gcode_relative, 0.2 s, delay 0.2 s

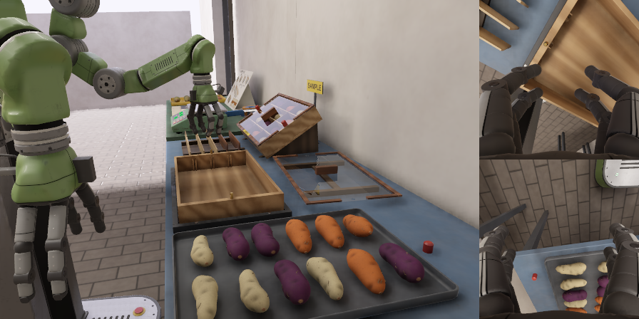R 275 -538 145, 0 1 -100, 0 100 1, 126, tips 18 -74 147, 18 74 147, -18 74 147, -18 -74 147. L 451 132 157, 0 -1 -100, 66 -75 1, 56, tips 18 41 147, 18 -31 147, -18 -31 147, -18 31 147. Base. Camera 489 -951 398, 6 95 -31, 100 -8 -4

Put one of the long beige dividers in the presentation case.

T2 G91 G1 X-12.9 Y42.7 Z-6.0 A-0.2 B0.4 C8.1 S27.9
T2 M100 (thumb) 0.0 -7.4 0.1
T2 M100 (index) 0.0 -0.1 0.0
T2 M100 (middle) 0.0 -0.1 0.0
T2 M100 (ring) 0.0 0.1 0.0
